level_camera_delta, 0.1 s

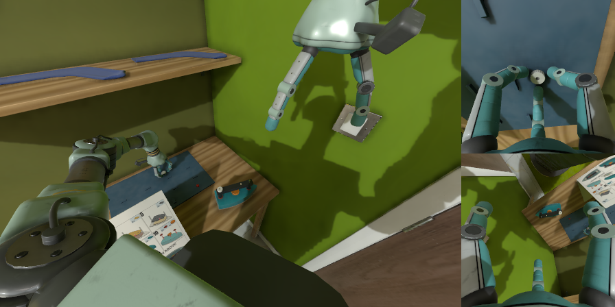R 132 132 251, 0 100 0, -91 0 42, 142, tips 0 -82 147, 71 41 147, -71 41 147. L -387 690 558, 0 100 0, -85 0 53, 35, tips 0 25 146, 22 -13 147, -22 -12 147. Base. Camera 719, 0 70 72, 100 0 0

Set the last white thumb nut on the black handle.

R500500500 L500507500500500500499t500500500i499500500m500500500 B500500500
